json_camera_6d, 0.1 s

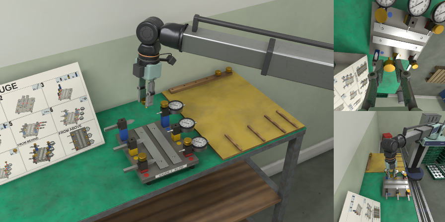R -68 -38 1250, -9 87 48, 66 41 -63, 25. Base. Camera 926, -3 -80 -60
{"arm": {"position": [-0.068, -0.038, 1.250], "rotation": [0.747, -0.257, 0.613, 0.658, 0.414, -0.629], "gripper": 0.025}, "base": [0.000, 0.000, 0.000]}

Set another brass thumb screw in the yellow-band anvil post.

{"arm": {"position": [-0.105, 0.019, 1.213], "rotation": [0.577, -0.309, 0.756, 0.812, 0.323, -0.487], "gripper": 0.000}, "base": [0.000, 0.000, 0.000]}
